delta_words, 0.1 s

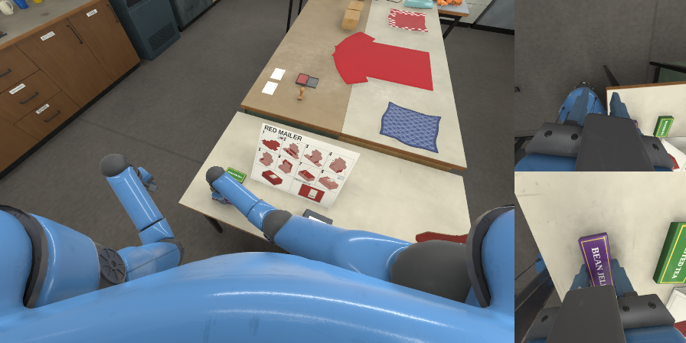R -158 850 341, 1 100 0, 28 0 96, 41. L -450 714 319, -5 100 7, 59 -3 80, 40. Base. Head 0 60. Camera 1669, 0 87 50, 100 0 0

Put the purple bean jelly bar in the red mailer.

R up 29 tipaway 0 close 10 L right 0 B500500500
